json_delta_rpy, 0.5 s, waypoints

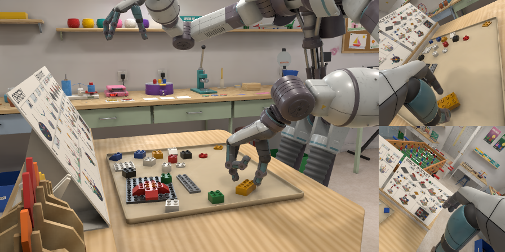R 650 -300 427, 0 0 -100, 100 0 0, 119, tips 21 -14 152, 30 130 154, 6 130 155. L 540 385 46, 0 0 -100, -55 84 0, 24, tips 21 -27 153, 22 -89 155, 9 -55 93. Camera 1064 1140 390, -42 -88 -22, -90 43 -1

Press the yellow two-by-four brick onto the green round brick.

{"right": {"position": {"x": -0.1, "y": 0.0, "z": 0.3}, "rotation": {"roll": 0.2, "pitch": 0.1, "yaw": -0.1}, "thumb": {"thumb_x": -0.1, "thumb_y": 0.0, "thumb_z": 0.0}, "index": {"index_x": 0.0, "index_y": -0.1, "index_z": 0.0}, "middle": {"middle_x": 0.0, "middle_y": -0.1, "middle_z": 0.0}}, "left": {"position": {"x": 0.4, "y": -0.4, "z": -14.9}, "thumb": {"thumb_x": 0.1, "thumb_y": 0.2, "thumb_z": 0.0}, "index": {"index_x": 0.0, "index_y": 0.1, "index_z": 0.0}, "middle": {"middle_x": 0.0, "middle_y": -0.1, "middle_z": 0.2}}}
